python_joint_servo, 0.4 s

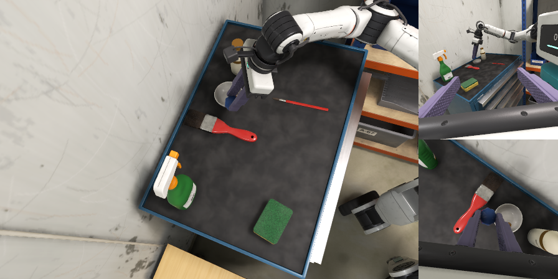R joints 24 77 2 99 -110 96 23, 465 -553 98, 40 -13 -91, -30 -95 0, 33. L joints 39 53 -18 113 134 -71 130, 381 99 234, -8 -98 -16, -100 8 -3, 128. Torso joints 383. Camera 581 -187 798, -2 -38 -92, -91 38 -14
right.servo_j([0.426, 1.342, 0.043, 1.725, -1.917, 1.674, 0.407])
right.gripper.move(0.033)
left.servo_j([0.688, 0.918, -0.307, 1.975, 2.343, -1.233, 2.274])
left.gripper.move(0.128)
torso.move(0.383)

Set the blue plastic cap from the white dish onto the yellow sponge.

right.servo_j([0.750, 1.232, -0.246, 1.907, -1.925, 1.797, 0.576])
right.gripper.move(0.030)
